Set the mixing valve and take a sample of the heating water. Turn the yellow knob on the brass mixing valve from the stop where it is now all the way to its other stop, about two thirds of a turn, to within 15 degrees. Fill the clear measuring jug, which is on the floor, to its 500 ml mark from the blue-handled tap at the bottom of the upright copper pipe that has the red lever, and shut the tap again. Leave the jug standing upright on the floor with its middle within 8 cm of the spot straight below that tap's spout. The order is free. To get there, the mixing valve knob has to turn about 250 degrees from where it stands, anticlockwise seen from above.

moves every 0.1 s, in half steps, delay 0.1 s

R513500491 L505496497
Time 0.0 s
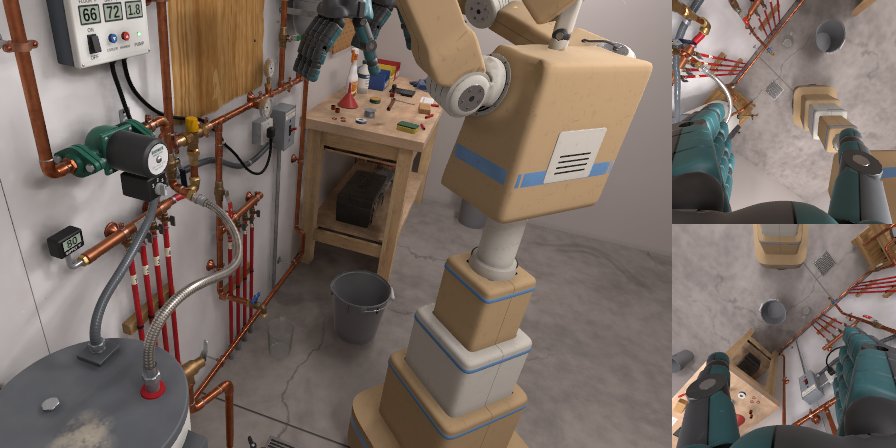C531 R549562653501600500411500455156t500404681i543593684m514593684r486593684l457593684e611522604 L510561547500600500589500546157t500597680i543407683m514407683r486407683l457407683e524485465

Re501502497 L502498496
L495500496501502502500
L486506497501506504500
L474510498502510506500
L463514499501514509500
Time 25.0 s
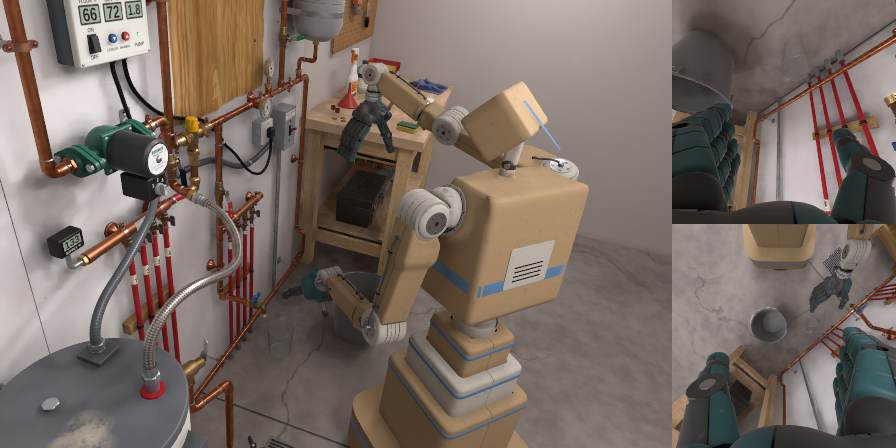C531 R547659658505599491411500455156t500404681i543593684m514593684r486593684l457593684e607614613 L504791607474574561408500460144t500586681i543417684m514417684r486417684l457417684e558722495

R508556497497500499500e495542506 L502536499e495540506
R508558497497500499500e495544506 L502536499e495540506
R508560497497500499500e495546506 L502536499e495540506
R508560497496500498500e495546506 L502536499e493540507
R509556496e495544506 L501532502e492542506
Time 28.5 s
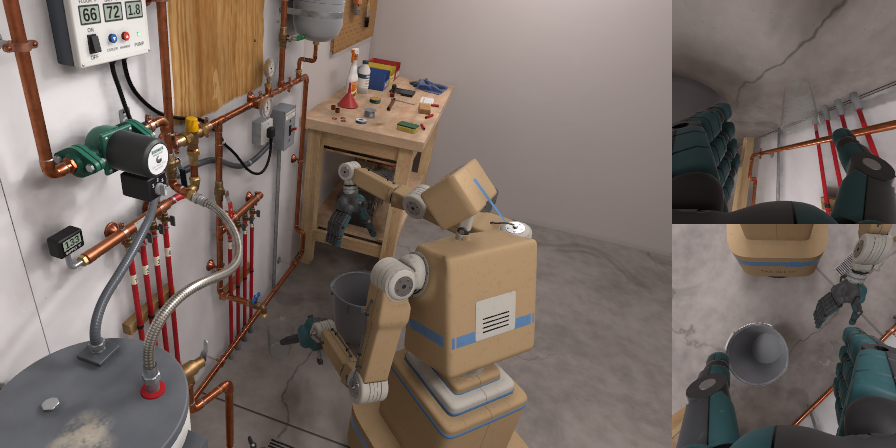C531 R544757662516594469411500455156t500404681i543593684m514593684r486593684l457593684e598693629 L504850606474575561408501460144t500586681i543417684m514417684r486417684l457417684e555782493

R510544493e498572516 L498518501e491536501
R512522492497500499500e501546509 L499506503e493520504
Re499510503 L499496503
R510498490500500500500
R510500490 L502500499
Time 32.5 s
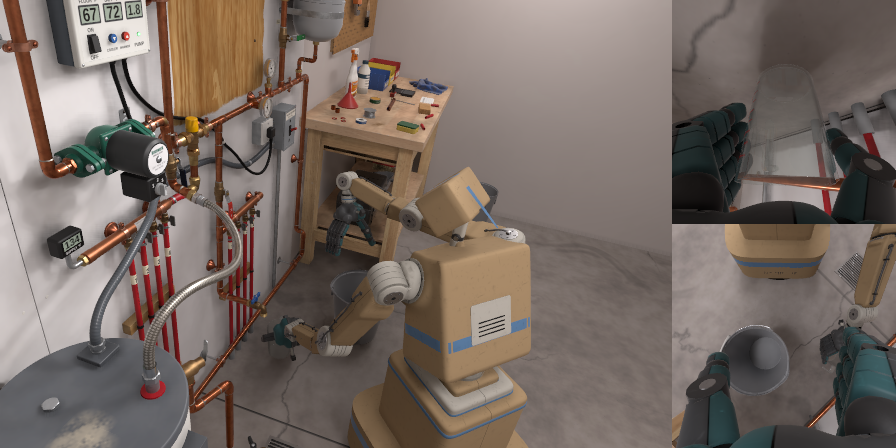C531 R544764662518593467411501455156t500404681i543593684m514593684r486593684l457593684e598704631 L478879638473574562408500460110t500573681i543437683m514437683r486437683l457437683e530781539

Lt500480501i500508500m500509500r500508500l500508500
Lr500508500
L503484501t500481500i500509500m500510500r500509500l500509500
R512496492500500500500 L502476499
L501468494r500510500
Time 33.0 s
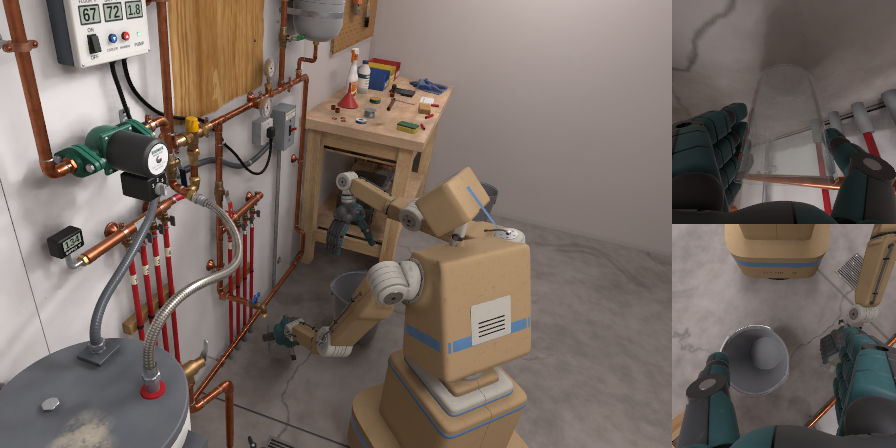C531 R545764662518592466411501454156t500404681i543593684m514593684r486593684l457593684e598703631 L478877638473574561408500460105t500570680i543439683m514439683r486439683l457439683e530781537

L500466486500496500500
L496470469501492502500
L490480446501486502500
R510496490 L485490425502482499500
L480494414502478499500
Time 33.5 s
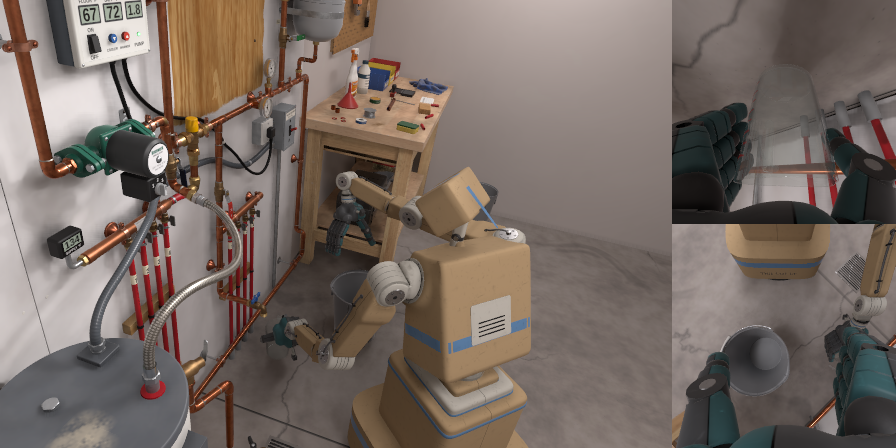C531 R545764662518593467411501455156t500404681i543593684m514593684r486593684l457593684e598702631 L475872627468574559413500452105t500570680i543439683m514439683r486439683l457439683e532784523

L479498405500476500500
L480498407501476502500
L480498407501476502500
L479496405501476502500
R512496492 L479496408498476501500
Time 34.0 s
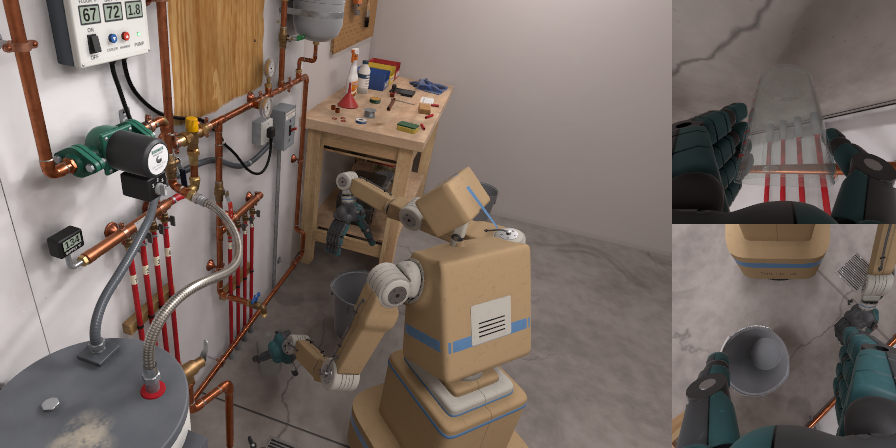C531 R545764662518593467411501455156t500404681i543593684m514593684r486593684l457593684e598703631 L469872601455574550426501433105t500570680i543439683m514439683r486439683l457439683e535785503

L480498414498476501500
L484502431501480502500
L488510447501486502500
L494516470498492501500
L498518487498496501500
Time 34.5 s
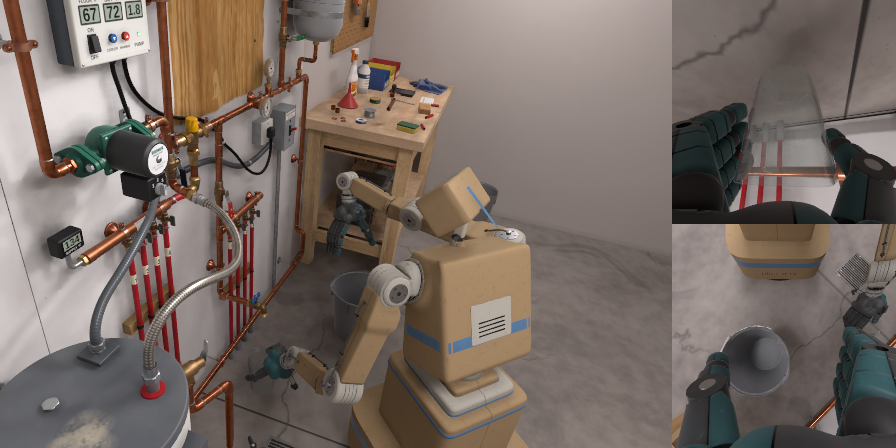C531 R545764662518593467411501455156t500404681i543593684m514593684r486593684l457593684e598704631 L465875583448574542437500422105t500570680i543439683m514439683r486439683l457439683e537784494

L501518497
L500514500
L500506500
L502498499
hold
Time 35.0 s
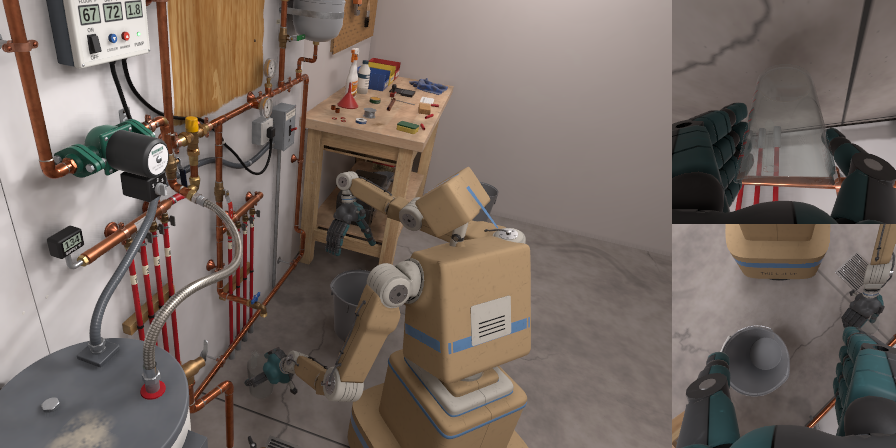C531 R545764662518593467411501455156t500404681i543593684m514593684r486593684l457593684e598703631 L465879583447574542438500422105t500570680i543439683m514439683r486439683l457439683e537784497

hold
hold
hold
L498496501
L497496502
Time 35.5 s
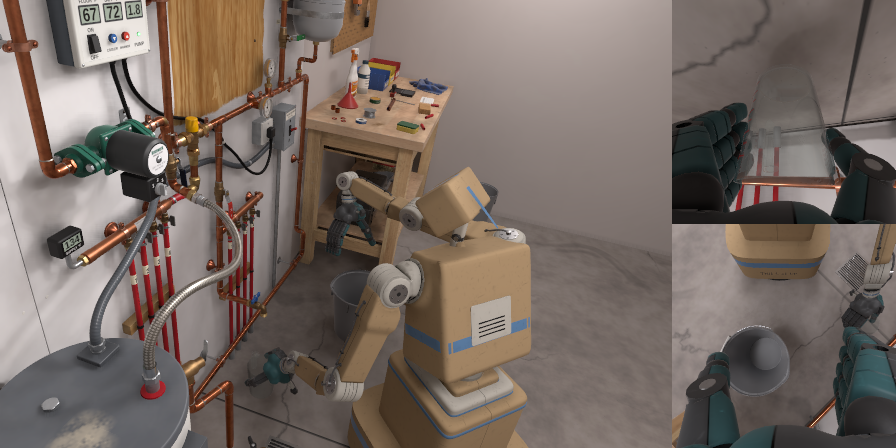C531 R545764662518593467411501455156t500404681i543593684m514593684r486593684l457593684e598703631 L465879583447574542438500422105t500570680i543439683m514439683r486439683l457439683e537784497

hold
hold
L500496500
hold
Lt500489501i500505500m500506500r500506500l500505500
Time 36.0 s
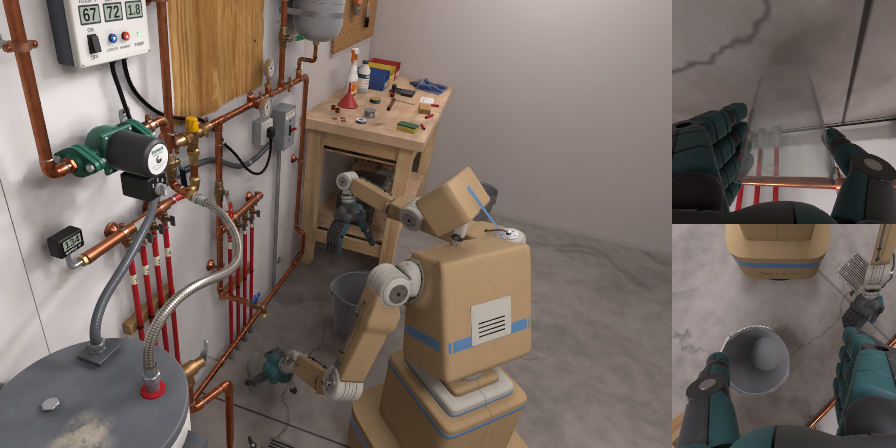C531 R545764662518593467411501455156t500404681i543593684m514593684r486593684l457593684e598703631 L465879583448574542438500422105t500570680i543439683m514439683r486439683l457439683e537784497

L502496499t500498500i500501500m500501500r500501500l500501500
Lt500501500i500499500m500499500r500499500l500499500
L503494498t500501500i500498500m500498500r500498500l500498500
L503492498t500501500i500498500m500498500r500498500l500498500
L505490497t500502500i500497500m500497500r500497500l500497500
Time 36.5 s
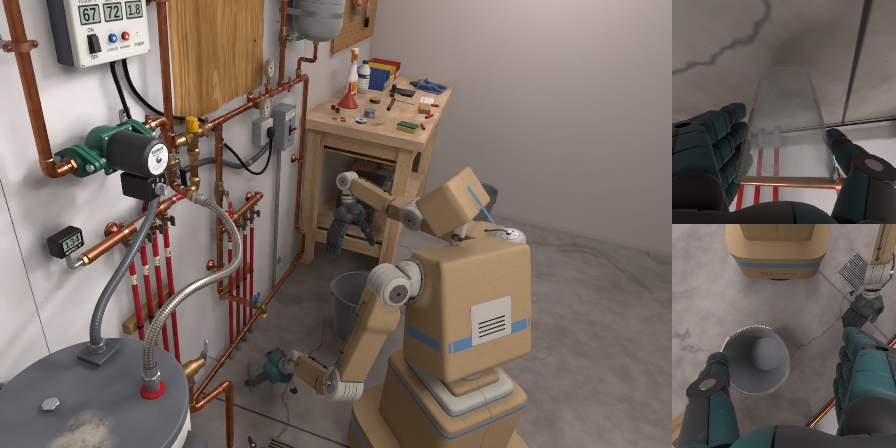C531 R545764662518593467411501455156t500404681i543593684m514593684r486593684l457593684e598703631 L465879583448574542438500422110t500572680i543437683m514437683r486437683l457437683e537784497

L508482494t500507500i500491500m500490500r500490500l500491500
L517472486t500511500i500487500m500486500r500486500l500487500
L525460480t500514500i500488500m500488500r500488500l500488500
L534450472t500509500i500490500m500490500r500490500l500490500
L539442469t500504500
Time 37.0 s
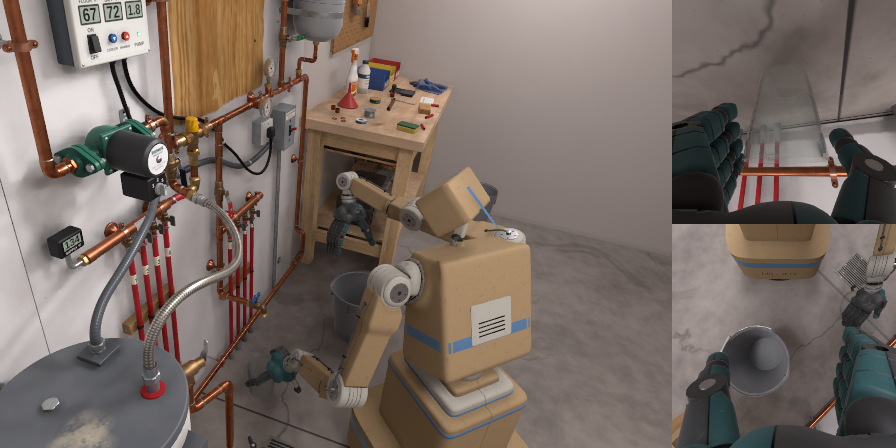C531 R545764662518593467411501455156t500404681i543593684m514593684r486593684l457593684e598703631 L471871579448574542438500422137t500585680i543422684m514422684r486422684l457422684e541783487

L541442467
L534450472
L519472485
hold
hold
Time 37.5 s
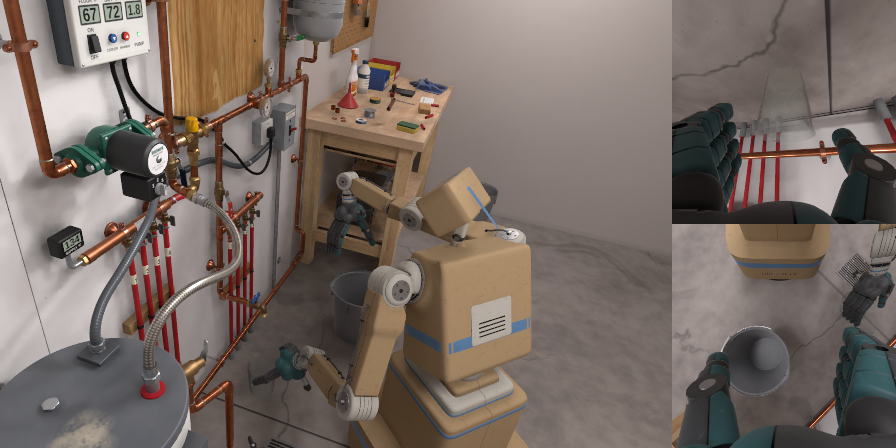C531 R545764662518593467411501455156t500404681i543593684m514593684r486593684l457593684e598703631 L477861573448574542438500422141t500585680i543419683m514419683r486419683l457419683e547780478

hold
L505468511508492497500t500495500i500505500m500505500r500505500l500505500
L511440524514484493500t500489500i500510500m500510500r500510500l500510500
L515416533518476488500t500487500i500512500m500512500r500512500l500512500
L518402536523470484500t500488500i500512500m500512500r500512500l500512500
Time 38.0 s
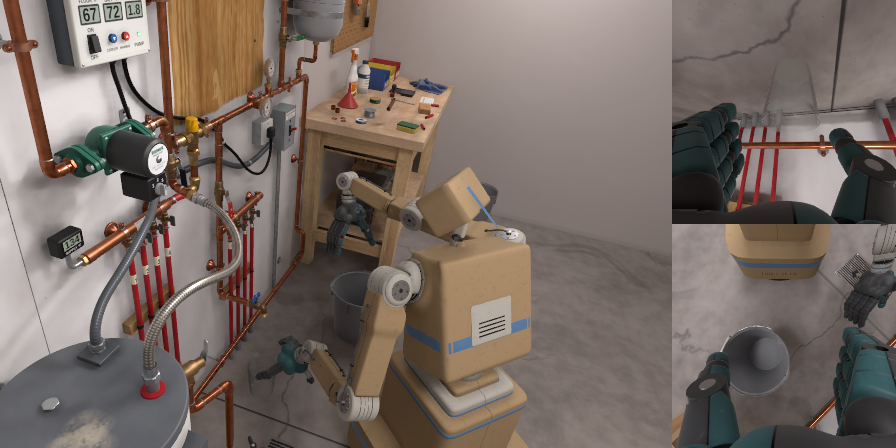C531 R545764662518593467411501455156t500404681i543593684m514593684r486593684l457593684e598703631 L479851578447573542447510416124t500577680i543427684m514427684r486427684l457427684e547780477

L519394538525470483500t500488500i500512500m500512500r500512500l500512500
L518392536525468483500t500488500i500512500m500512500r500512500l500512500
L514390539524466481500t500488500i500512500m500512500r500512500l500512500
L513392540524466481500t500488500i500512500m500512500r500512500l500512500
L511390541524466481500t500488500i500505500m500505500r500505500l500505500
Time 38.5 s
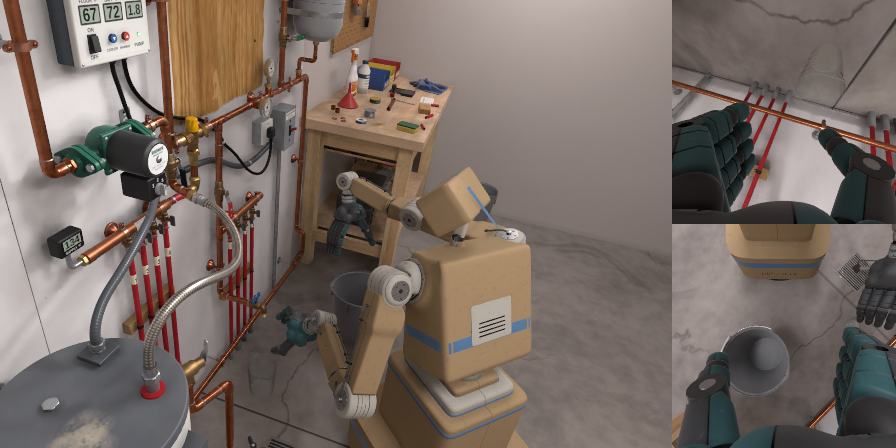C531 R545764662518593467411501455156t500404681i543593684m514593684r486593684l457593684e598703631 L483822589446572543479537410091t500562680i543445684m514445684r486445684l457445684e544781482

L507392539523464480500t500495500i500505500m500505500r500505500l500505500
L503394537523462480500t500495500i500504500m500504500r500504500l500504500
L501396530521462481500t500498500i500501500m500501500r500501500l500501500
L499400523521462481500t500491500i500503500m500503500r500503500l500503500
L496408515522462483500t500499500i500501500m500501500r500501500l500501500
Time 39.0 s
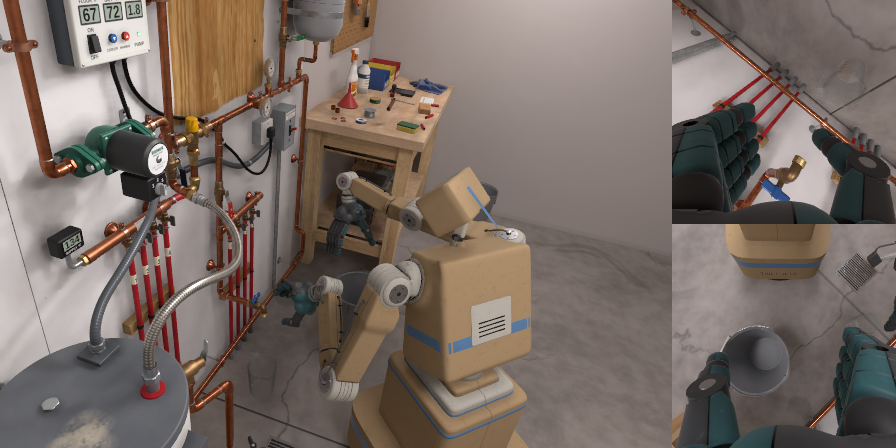C531 R545764662518593467411501455156t500404681i543593684m514593684r486593684l457593684e598703631 L484795598445574539518556419079t500554680i543450684m514450684r486450684l457450684e529782499

L489420505522460485500t500493500i500504500m500504500r500504500l500504500
L483428497522458485500t500499500i500501500m500501500r500501500l500501500
L474440491521458488500t500501500
L464450486520458491500t500501500i500499500m500499500r500499500l500499500
L453462481520458494500t500501500
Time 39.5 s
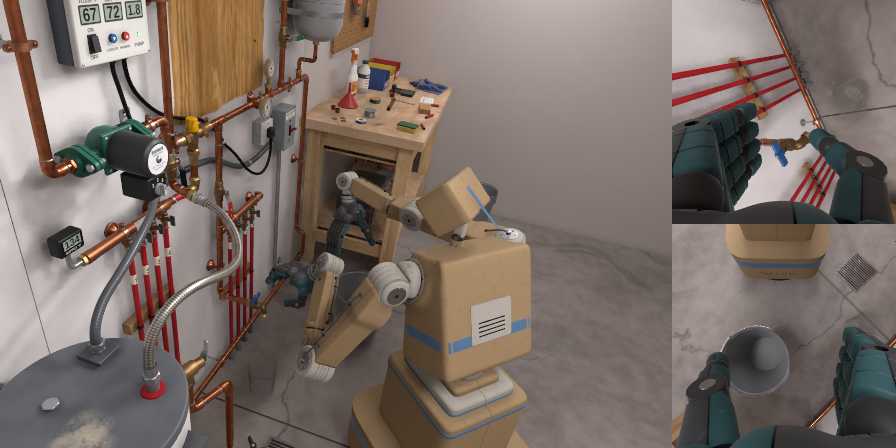C531 R545764662518593467411501455156t500404681i543593684m514593684r486593684l457593684e598703631 L478778597440574531552566446074t500551680i543452684m514452684r486452684l457452684e511773507

L445470477521460495500
L443476476521460498500
L445482477518464498500
L467488486512480499500
L489492495
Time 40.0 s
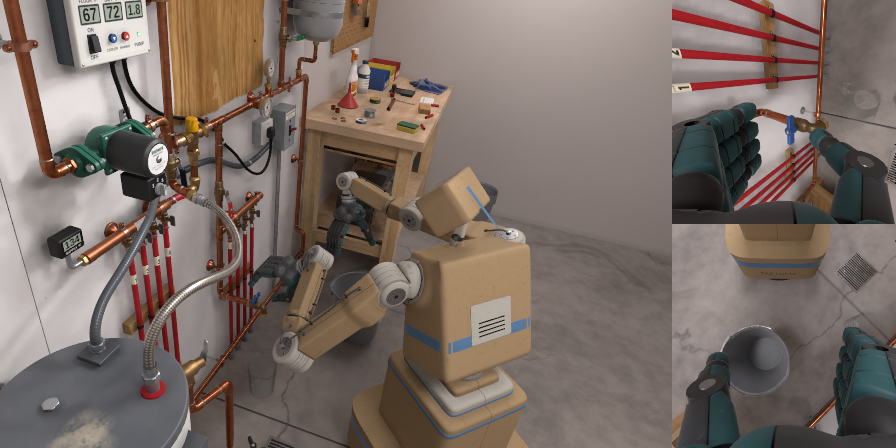C531 R545764662518593467411501455156t500404681i543593684m514593684r486593684l457593684e598704631 L464773591433571523567571478074t500551680i543452684m514452684r486452684l457452684e496760503

hold
hold
hold
hold
hold
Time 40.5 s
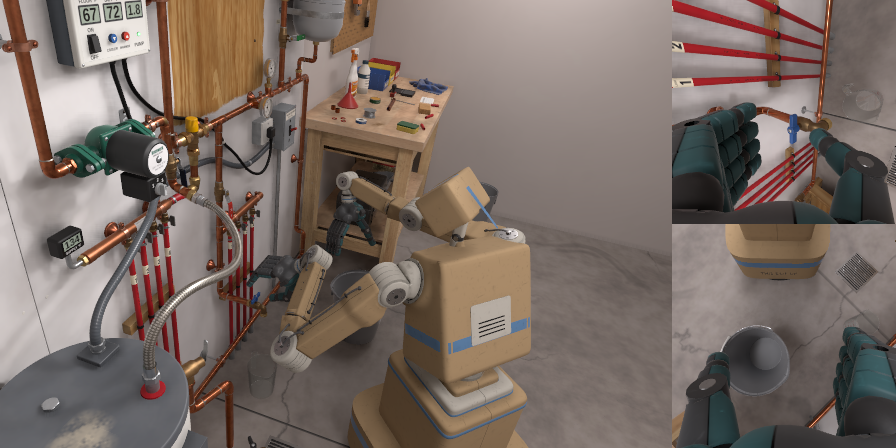C531 R545764662518593467411501455156t500404681i543593684m514593684r486593684l457593684e598704631 L464773591433571523567571478074t500551680i543452684m514452684r486452684l457452684e497760503

L502496496
hold
hold
hold
L497500517
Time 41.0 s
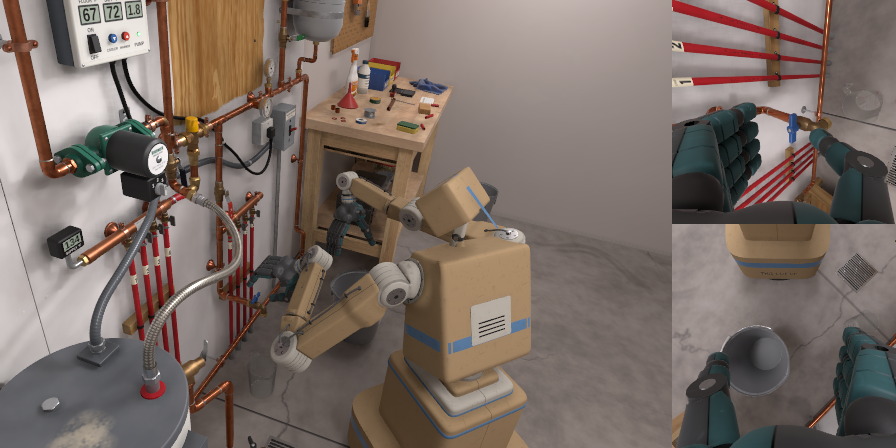C531 R545764662518593467411501455156t500404681i543593684m514593684r486593684l457593684e598704631 L464773591433571523567571477074t500551680i543452684m514452684r486452684l457452684e496760502

L493504532
L476506529
L461504517
L460502508500500500500
L467498505
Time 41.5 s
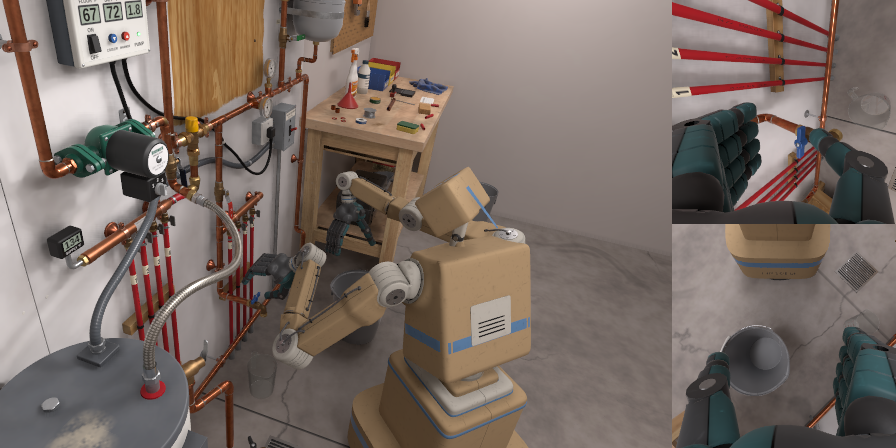C531 R545764662518593467411501455156t500404681i543593684m514593684r486593684l457593684e598704631 L457776597433571522567570477074t500551680i543452684m514452684r486452684l457452684e496761507

L473496511
L477494516
L475494512
L468494510
L465496502t500496500
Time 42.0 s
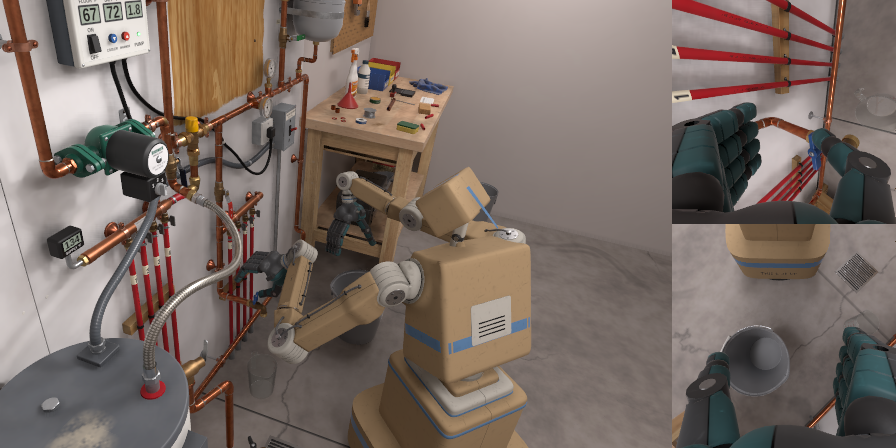C531 R545764662518593467411501455156t500404681i543593684m514593684r486593684l457593684e598704631 L450776600434572522568569477079t500556680i543452684m514452684r486452684l457452684e493757509

L466496496t500494500
L474496494
Lt500492501
L504496499t500491501
L522494504t500490501
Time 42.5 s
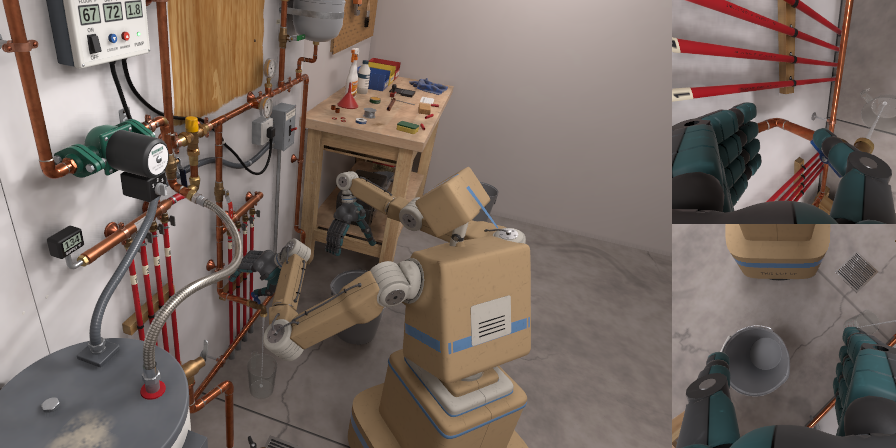C531 R545764662518593467411501455156t500404681i543593684m514593684r486593684l457593684e598704631 L447776600434572522568569478078t500555680i543452684m514452684r486452684l457452684e491754508

L535494498t500491500
L541494486t500498500
R513496491500500500500 L535496476t500502500
L521496474
L509498482t500503500
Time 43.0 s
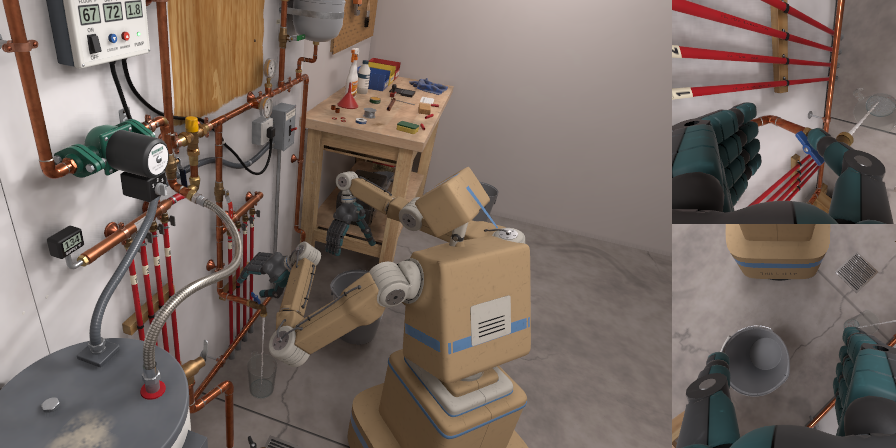C531 R545764662518592467411501454156t500404681i543593684m514593684r486593684l457593684e598703631 L455776597433571523567571478073t500550681i543452684m514452684r486452684l457452684e495759505

hold
hold
hold
L502494499
hold
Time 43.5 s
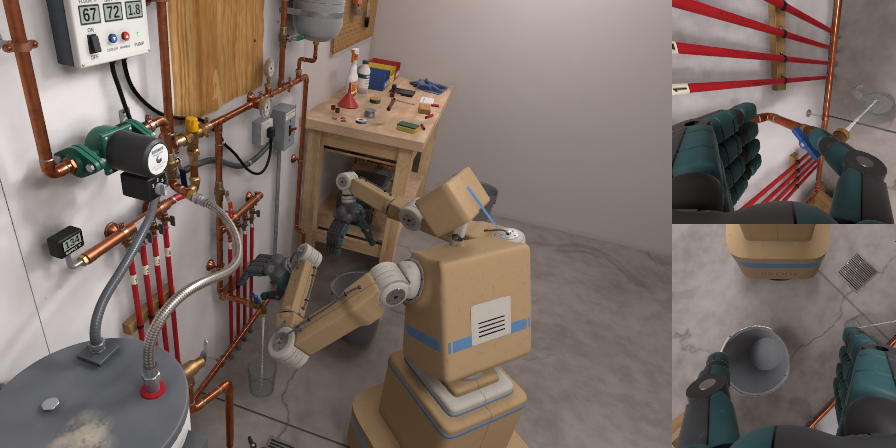C531 R545764662518592466411501454156t500404681i543593684m514593684r486593684l457593684e598703631 L455776596433571522567571477074t500551681i543452684m514452684r486452684l457452684e494758505

hold
R512496492
hold
hold
hold
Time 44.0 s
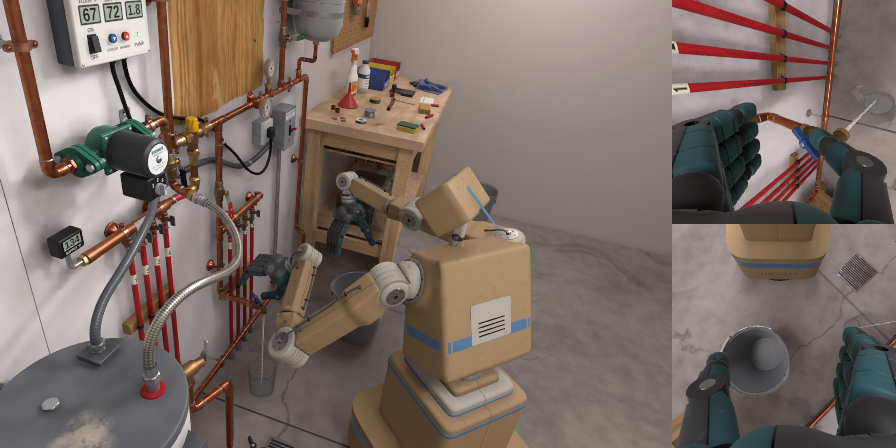C531 R545764662518592467411501454156t500404681i543593684m514593684r486593684l457593684e598703631 L455776596433571522567571477074t500551681i543452684m514452684r486452684l457452684e494758505

hold
hold
hold
hold
hold
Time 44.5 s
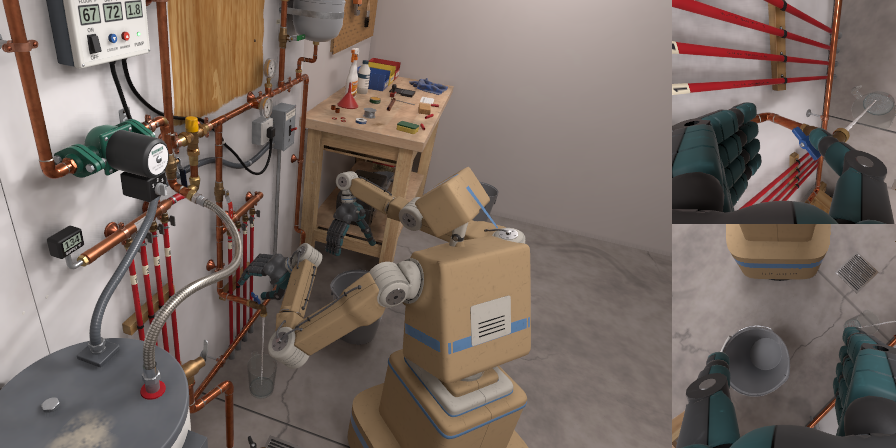C531 R545764662518592467411501454156t500404681i543593684m514593684r486593684l457593684e598703631 L455776596433571522567571477074t500551681i543452684m514452684r486452684l457452684e494758505

hold
hold
hold
hold
hold
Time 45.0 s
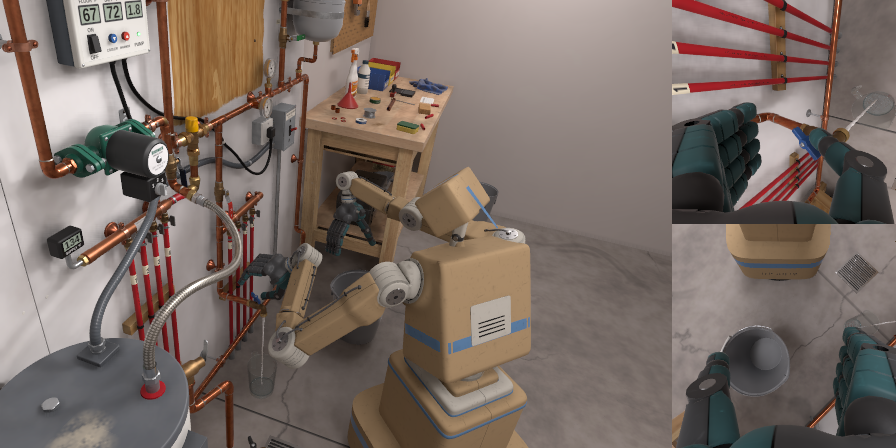C531 R545764662518592467411501454156t500404681i543593684m514593684r486593684l457593684e598703631 L455776596433571522567571477074t500551681i543452684m514452684r486452684l457452684e494758505

hold
hold
hold
hold
hold
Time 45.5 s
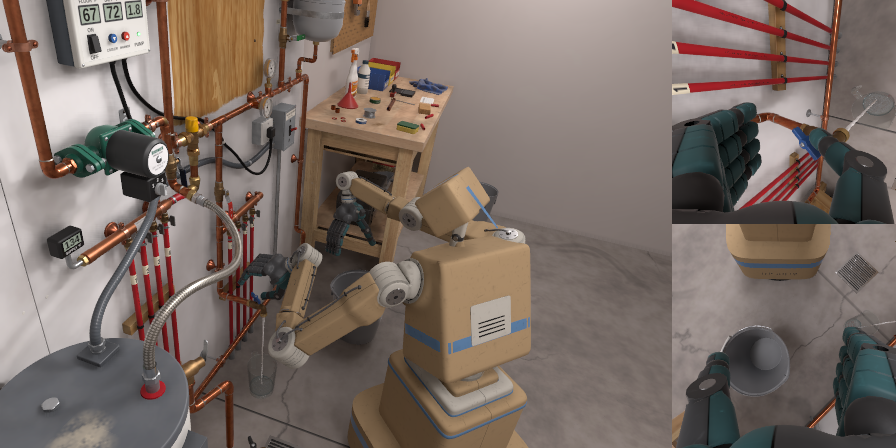C531 R545764662518592467411501454156t500404681i543593684m514593684r486593684l457593684e598703631 L455776596433571522567571477074t500551681i543452684m514452684r486452684l457452684e494758505

hold
hold
hold
hold
hold
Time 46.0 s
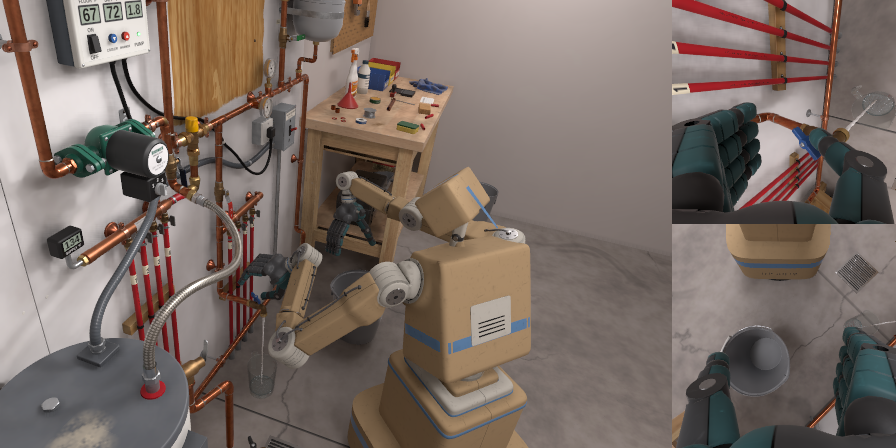C531 R545764662518592467411501454156t500404681i543593684m514593684r486593684l457593684e598703631 L455776596433571522567571477074t500551681i543452684m514452684r486452684l457452684e494758505

hold
hold
hold
hold
hold
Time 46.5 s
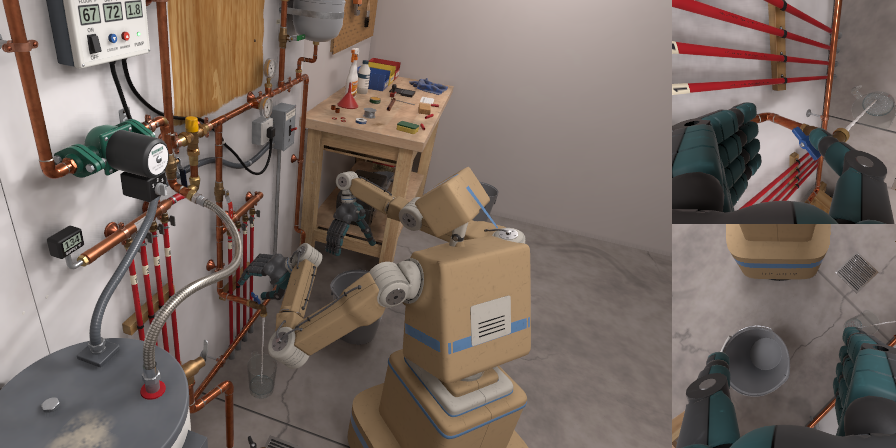C531 R545764662518592467411501454156t500404681i543593684m514593684r486593684l457593684e598703631 L455776596433571522567571477074t500551681i543452684m514452684r486452684l457452684e494758505

hold
hold
hold
hold
hold
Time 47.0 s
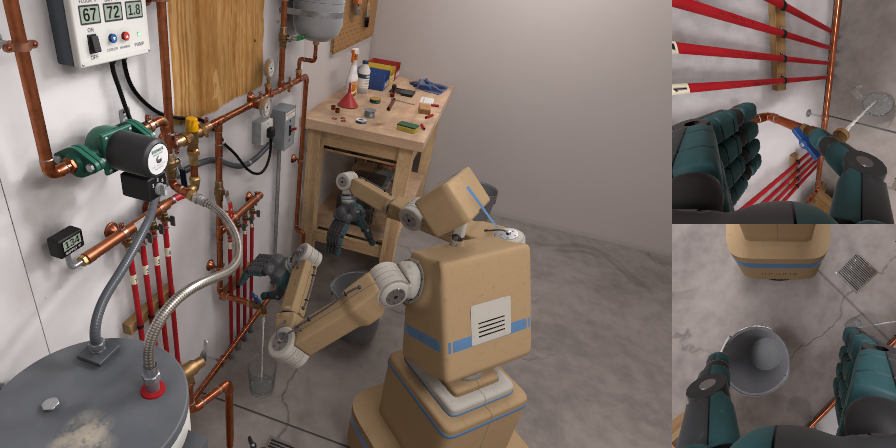C531 R545764662518592467411501454156t500404681i543593684m514593684r486593684l457593684e598703631 L455776596433571522567571477074t500551681i543452684m514452684r486452684l457452684e494758505

hold
hold
hold
hold
hold
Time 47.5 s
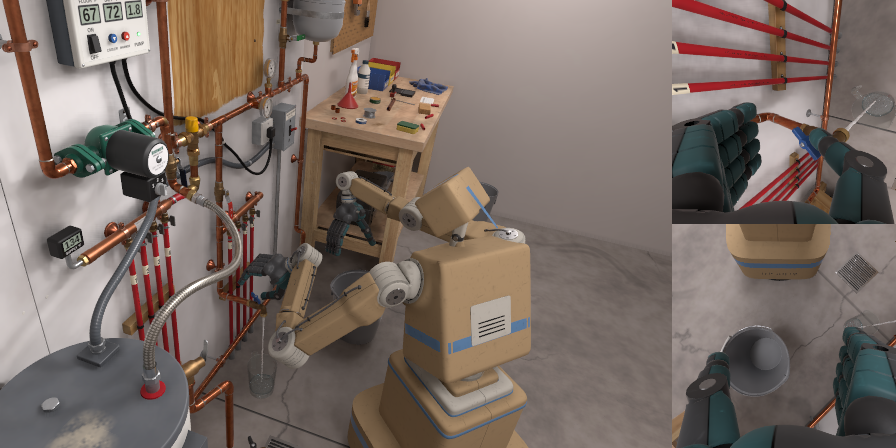C531 R545764662518592467411501454156t500404681i543593684m514593684r486593684l457593684e598703631 L455776596433571522567571477074t500551681i543452684m514452684r486452684l457452684e494758505

hold
hold
hold
hold
hold
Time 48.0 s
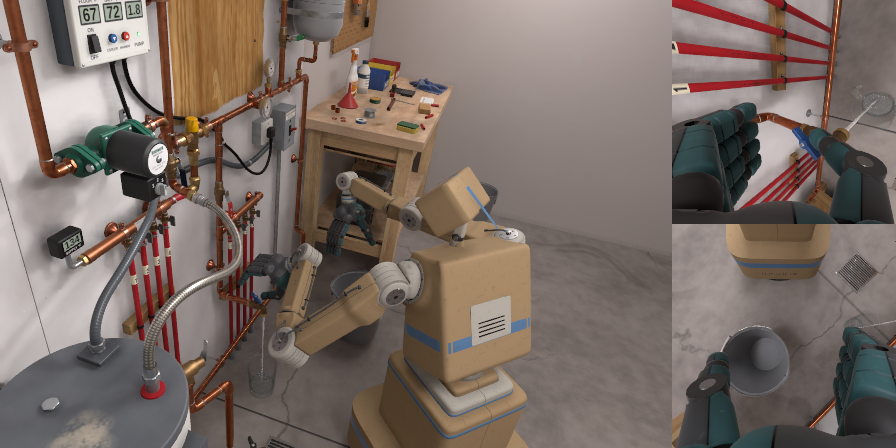C531 R545764662518592467411501454156t500404681i543593684m514593684r486593684l457593684e598703631 L455776596433571522567571477074t500551681i543452684m514452684r486452684l457452684e494758505

hold
hold
hold
hold
hold
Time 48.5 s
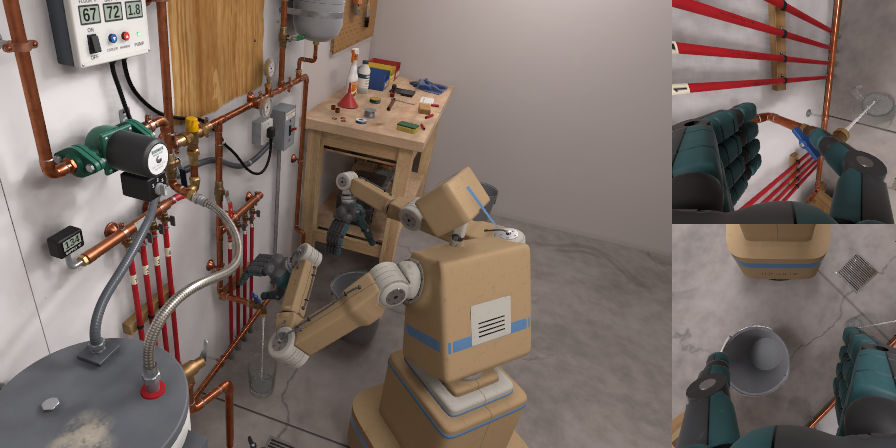C531 R545764662518592467411501454156t500404681i543593684m514593684r486593684l457593684e598703631 L455776596433571522567571477074t500551681i543452684m514452684r486452684l457452684e494758505

hold
hold
hold
hold
hold
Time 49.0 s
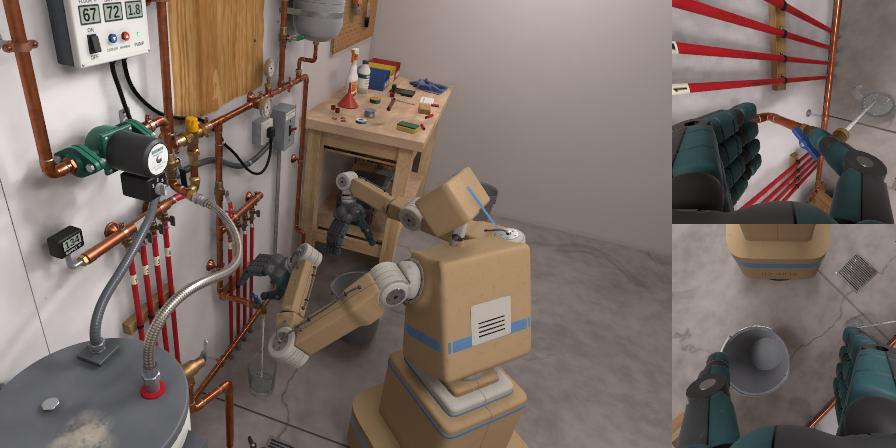C531 R545764662518592467411501454156t500404681i543593684m514593684r486593684l457593684e598703631 L455776596433571522567571477074t500551681i543452684m514452684r486452684l457452684e494758505

hold
hold
hold
hold
hold
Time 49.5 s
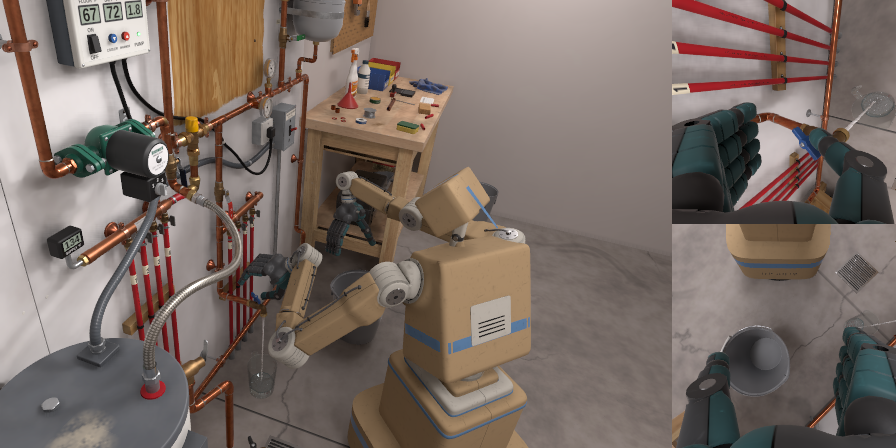C531 R545764662518592467411501454156t500404681i543593684m514593684r486593684l457593684e598703631 L455776596433571522567571477074t500551681i543452684m514452684r486452684l457452684e494758505

hold
hold
hold
hold
hold
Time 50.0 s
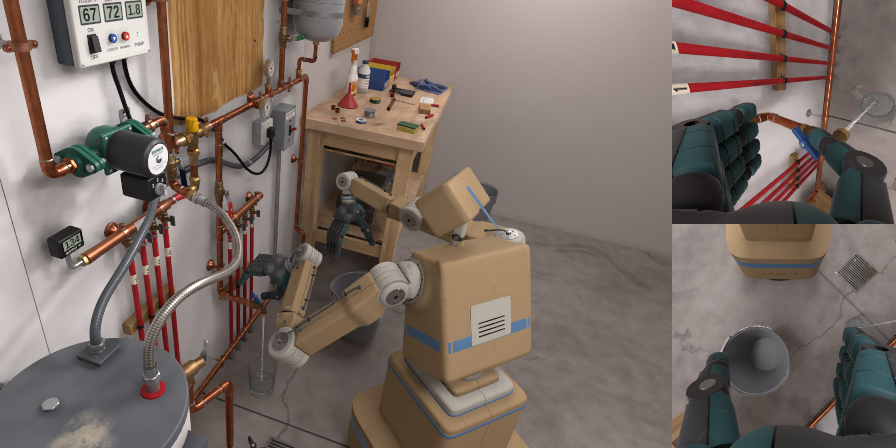C531 R545764662518592467411501454156t500404681i543593684m514593684r486593684l457593684e598703631 L455776596433571522567571477074t500551681i543452684m514452684r486452684l457452684e494758505

hold
hold
hold
hold
hold
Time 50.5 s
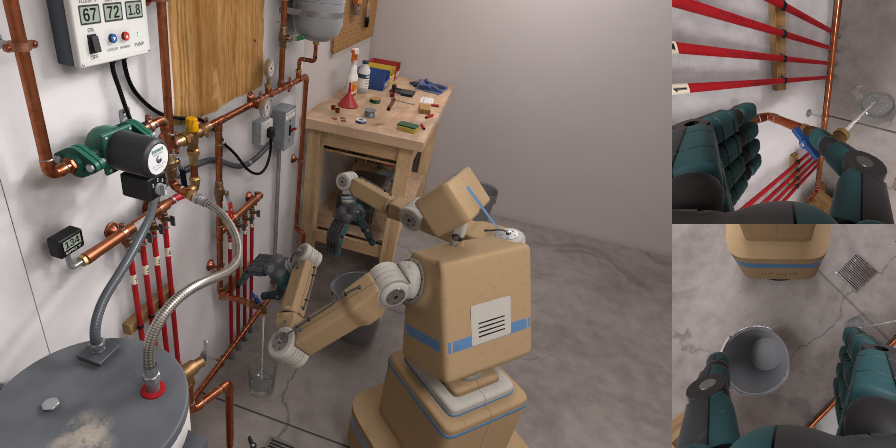C531 R545764662518592467411501454156t500404681i543593684m514593684r486593684l457593684e598703631 L455776596433571522567571477074t500551681i543452684m514452684r486452684l457452684e494758505

hold
hold
hold
hold
hold
